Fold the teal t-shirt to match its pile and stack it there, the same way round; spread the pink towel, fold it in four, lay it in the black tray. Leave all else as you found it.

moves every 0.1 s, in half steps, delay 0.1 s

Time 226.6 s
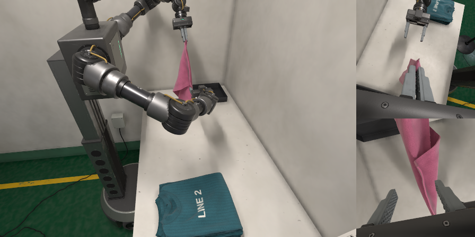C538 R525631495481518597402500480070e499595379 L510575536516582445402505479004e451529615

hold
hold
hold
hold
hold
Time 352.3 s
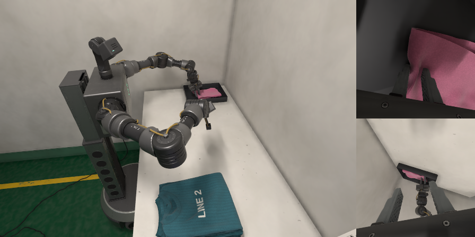C538 R537651462523561576416552484049e492608354 L539714611527596511589470535018e462629609

L508504503503500492491
L508504503
L504504502
hold
L502504502500500500495
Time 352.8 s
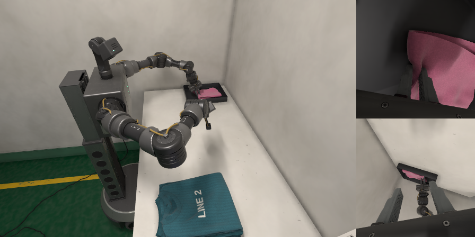C538 R537651462523561576416552484049e492608354 L541713612532594513587466535013e461630610

hold
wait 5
L500498500
L500490500500502500500
L502476500500504498500
L502464500500506496500
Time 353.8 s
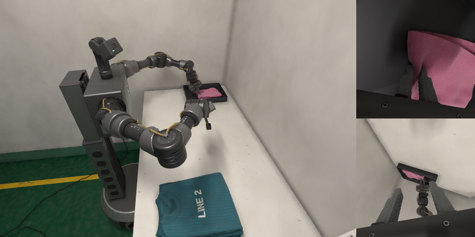C538 R537652462523561576416552484049e492608354 L541711612533594513587465533012e460628611

L500456500500506496490
L498456498502506496500
Re500500500 L500456498502506496500e489470509
L502456498500508496500
L502456500500508496500
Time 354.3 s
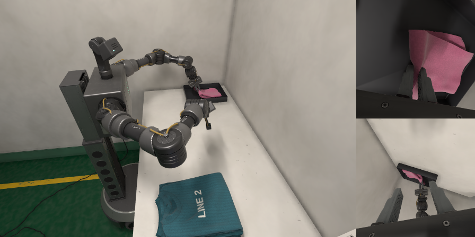C538 R537651462523561576416552484049e492608354 L541701612537592512588462528010e457622614

L500456500500506496500
L500456498502506496500
L498456498502508496500
L500456498502508494500
L500456500500506494500
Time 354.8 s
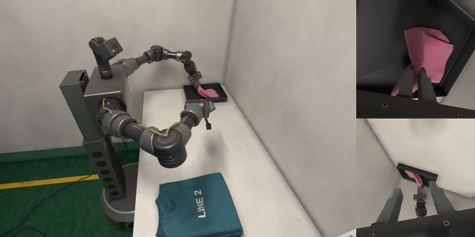C538 R537651462523561576416552484049e492608354 L541690612541591511588458523010e454617616

L500456498500506494500
L500456498500508496500
L498456498502508496500
L500456498502506496500
L500466500500506496500
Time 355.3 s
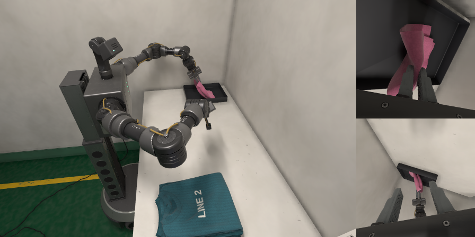C538 R537651462523561576416552484049e492608354 L541679611545589509587454517010e451612618

L500476500500504496500
L500488500
hold
hold
hold
hold
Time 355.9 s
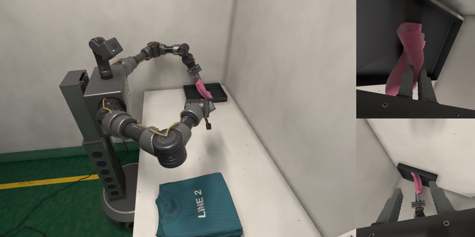C538 R537651463523561576416552484049e492608354 L541676611546588509587453516010e450611619

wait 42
L506498502
L514498503500500496500
L524498504500500494500
L528496506502500494500
L532494506502502494500
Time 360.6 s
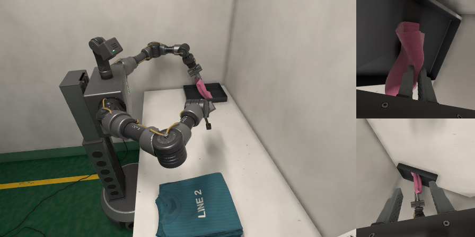C538 R537651462523561576416552484049e492608354 L544676612548587509586451516010e452612617

L532496506503500492500
L530496508501500492500
L530496506501500492500e513500491
L532496508503500492500e513496489
L532496506503500492500
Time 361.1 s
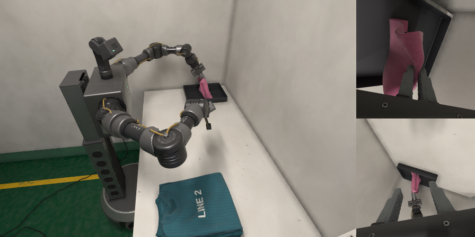C538 R537651463523561576416552484049e492608354 L552675613553584509583446515010e455612615

L532496506503500492500
L530496506500500494500
L526496506500500494500
L520496505500500494500
L512498501
